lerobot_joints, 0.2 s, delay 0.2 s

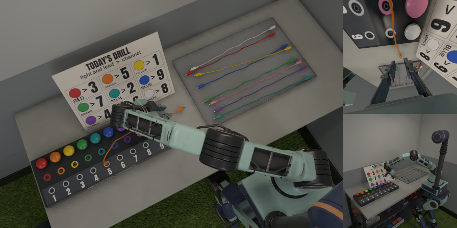R joints -63 52 -26 76 -10 75 126, 466 283 107, 11 -57 -82, 98 18 0, 29. Torso joints 282. Base. Camera 91 437 1178, 31 -15 -94, -45 -89 -1
{"j1.pos": -62.8, "j2.pos": 51.6, "j3.pos": -26.0, "j4.pos": 76.0, "j5.pos": -9.5, "j6.pos": 75.4, "j7.pos": 125.9, "grip.pos": 21, "t1.pos": 281.7, "forward.pos": 0.0, "left.pos": 0.0, "turn_left.pos": 0.0}

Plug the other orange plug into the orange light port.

{"j1.pos": -61.0, "j2.pos": 53.3, "j3.pos": -26.7, "j4.pos": 78.9, "j5.pos": -9.2, "j6.pos": 71.9, "j7.pos": 126.9, "grip.pos": 21, "t1.pos": 281.7, "forward.pos": 0.0, "left.pos": 0.1, "turn_left.pos": 0.0}
